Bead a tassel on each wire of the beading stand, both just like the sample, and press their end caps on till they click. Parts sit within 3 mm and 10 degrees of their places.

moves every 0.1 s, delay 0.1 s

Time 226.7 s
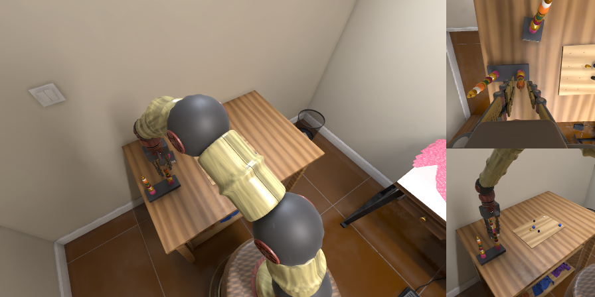C554 R432699371501600500584500554030e489562313

R491489515
R485482528
R484478537
R496478542
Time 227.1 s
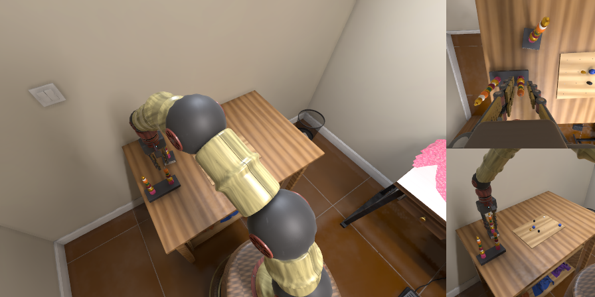C554 R426693382501600500584499554030e487565318

R512482541500501501500
R531489536501502501500
R545496531501502501500
R552502525501502500500
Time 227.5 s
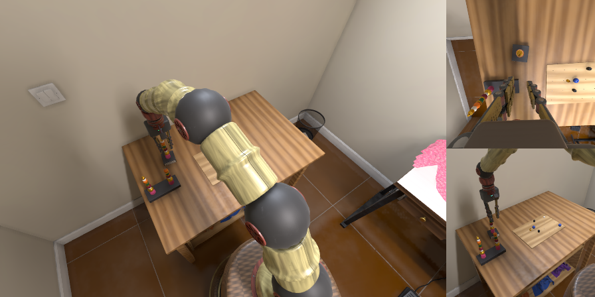C554 R434689396500600500585500553030e490567323

R553506522501502500500
R553510520500502500500
R553512519500502500500
R553513519500502499500
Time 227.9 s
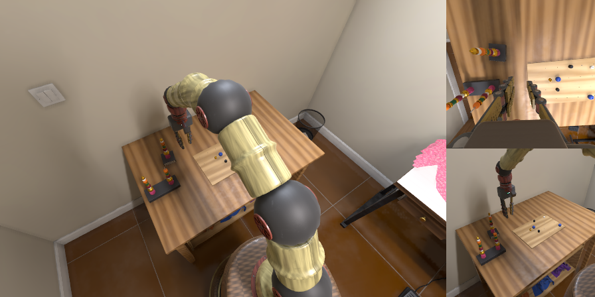C554 R455692406499600499586501550030e500565328

R553513520501503499500
R552516520501503499500
R551517520501502500500
R550518522500502500500
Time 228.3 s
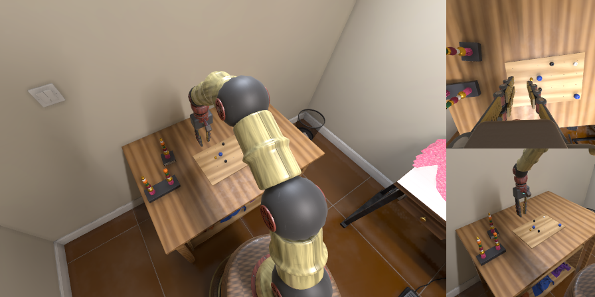C554 R477699414500600500588500547030e509567334

R550518523500503500500
R548520525501503499500
R546520527501502499500
R544522528501502499500
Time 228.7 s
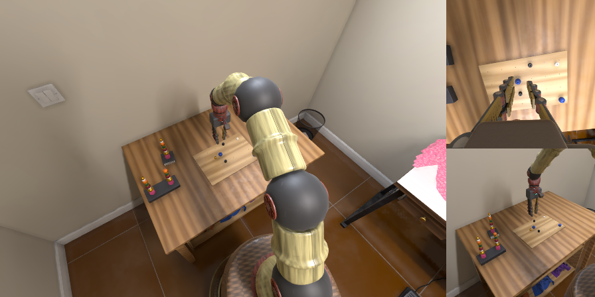C554 R497708424500600499590500544030e518573342

R543523530501502500500
R539524530501502500500
R535523530
R526522525
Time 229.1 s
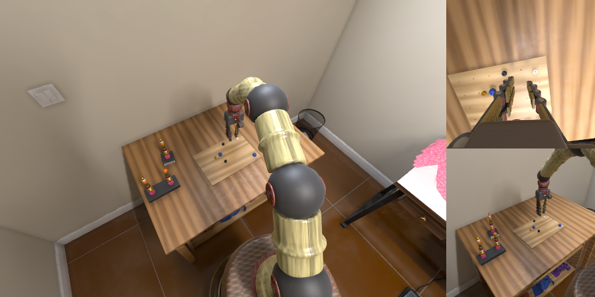C554 R513719437500600499591501541030e526585351

R518520519501501500500
R509515510
R504510503
R500504500
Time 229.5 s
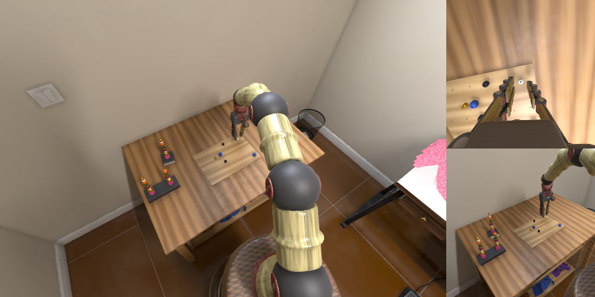C554 R520727444500600499591501540030e530596357

R500501499
hold
R500499499
hold
hold
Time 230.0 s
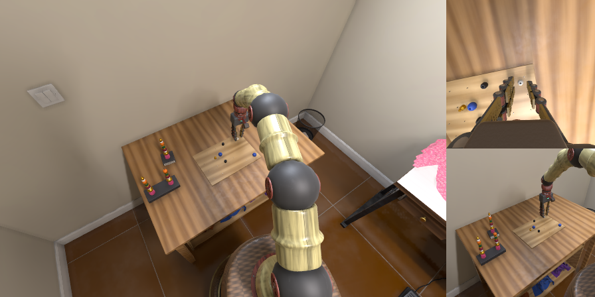C554 R520728444500600500591500541030e530598358

hold
R500500499
R500502499
R501503499
R501503500
R501504499
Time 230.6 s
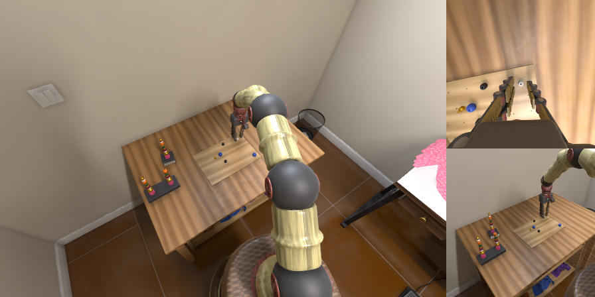C554 R520730444500600500591500541030e530599358

R500505499
R500504498
R501502499
R501500499
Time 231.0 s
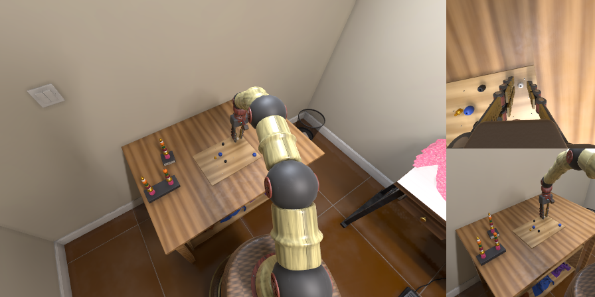C554 R520732444500600500591500541030e530601359

R501499499500500500478
hold
hold
hold
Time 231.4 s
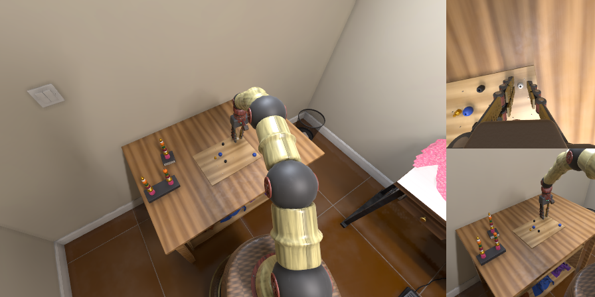C554 R520733444500600500591500541030e530601359

hold
hold
hold
hold
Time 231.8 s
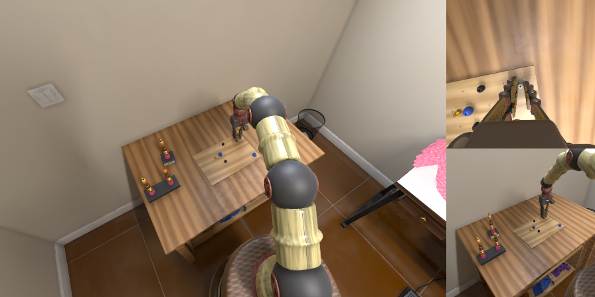C554 R520733444500600500591500541014e530601359

hold
hold
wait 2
R498491497
R495484494
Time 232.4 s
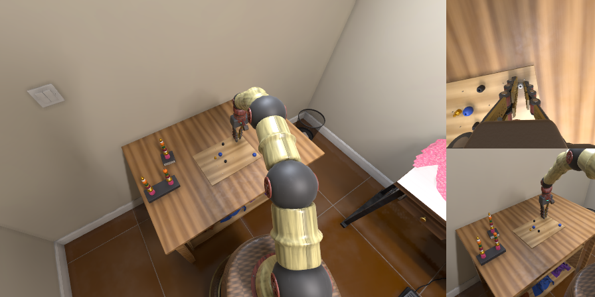C554 R520733444500600500591500541014e530601359

R485477486
R476475477500499500500
R467472471
R463472469499498500500
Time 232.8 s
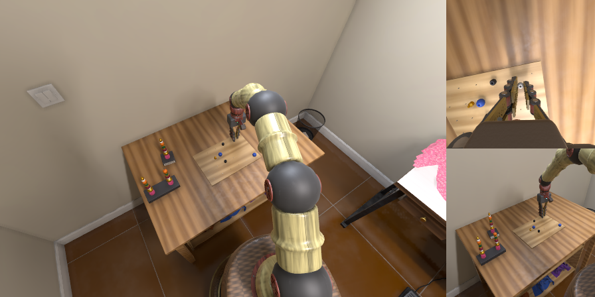C554 R514725439500600501591500541014e527592354

R462474467499498500500
R461475467499498500500
R461475467499498500500
R461475467499497500500
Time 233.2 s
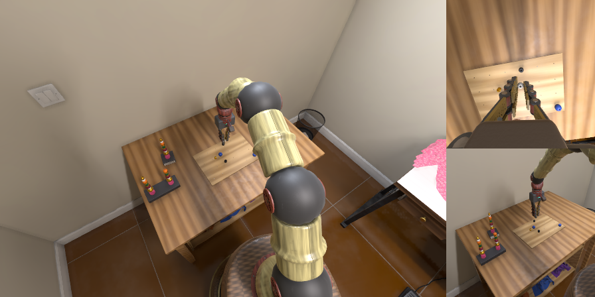C554 R498714426500600501590499543014e519579346

R461476466499497501500
R461477466499497501500
R461478466
R461478466499498500500
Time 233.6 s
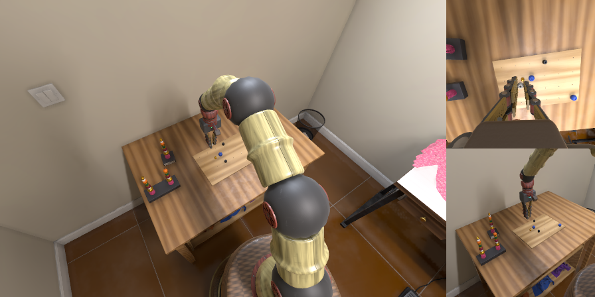C554 R482705413500600501588499547014e512569336

R461479466499497500500
R460479466499497500500
R460479466499497501500
R460480465
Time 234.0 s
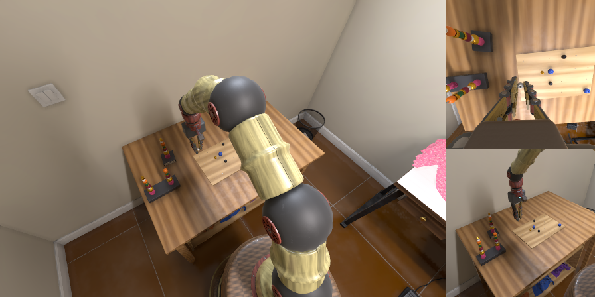C554 R463696397501600500586499551014e503560323

R460481465500498501500
R460483465500498500500
R461485466499498500500
R464487469499498501500
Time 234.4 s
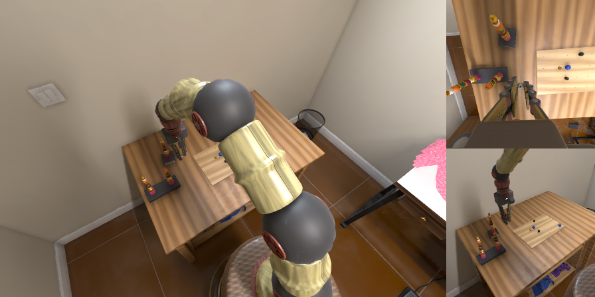C554 R448689385501600501585499553014e498557316

R470491474
R477495479
R485500485
R491502491
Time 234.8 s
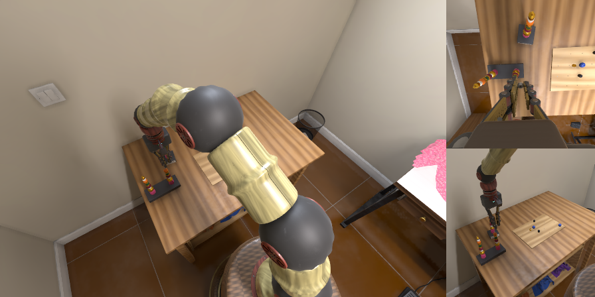C554 R434686374500600500584500554014e494556311

R496502496
R499500498
hold
R502499499
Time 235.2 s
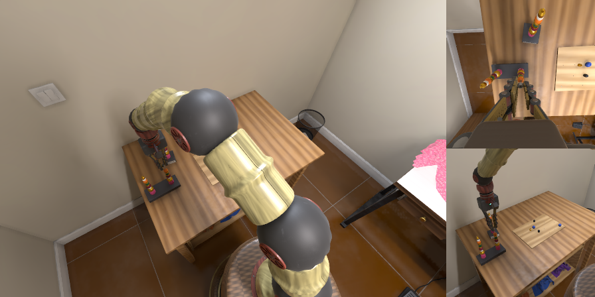C554 R432688371500600500584500554014e492556310

R502499499
hold
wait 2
R502499499
R502501499
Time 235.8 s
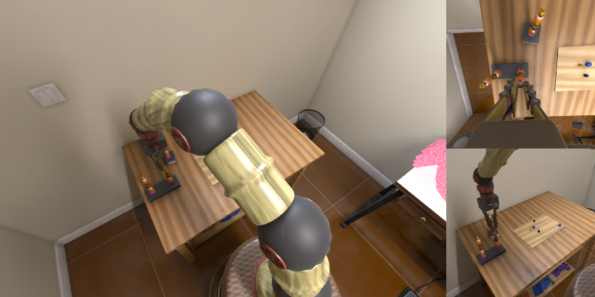C554 R432688371500600500584500554014e492556310

R502503499
R501504499
R501504499
R501504499
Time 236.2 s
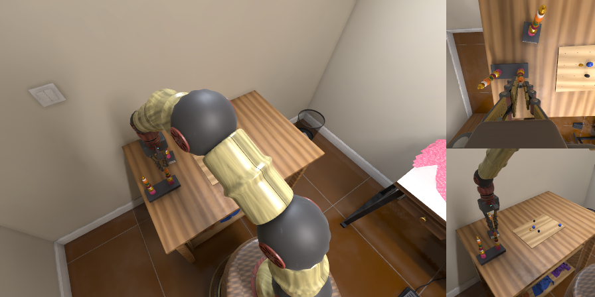C554 R432690371500600500584500554014e491557311

R501503499
R501501499
hold
hold
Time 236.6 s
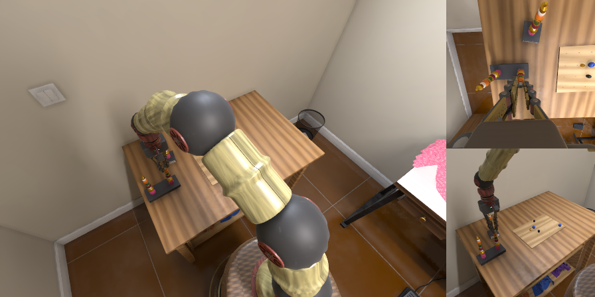C554 R432692371500600500584500554014e491558311

hold
R502502499
R501506499
R501506499
R501503500500500500512
hold
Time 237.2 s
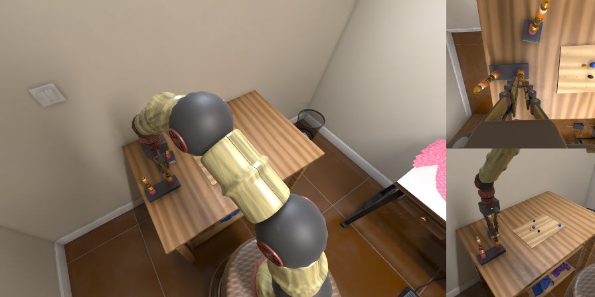C554 R432694371500600500584500554014e490559312

R502499499
hold
hold
hold
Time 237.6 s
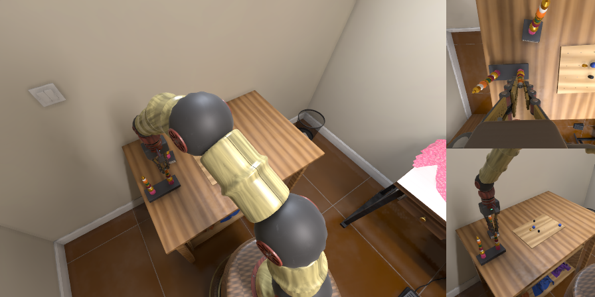C554 R432695371500600500584500554014e490560312

hold
hold
hold
R501498499
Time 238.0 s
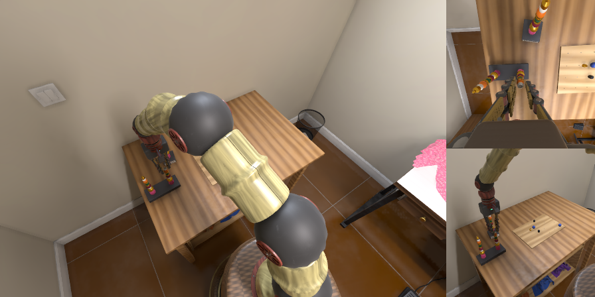C554 R432695371500600500584500554026e490560312

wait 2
R498491504
R495484509
R493477514
R496477518500499500500
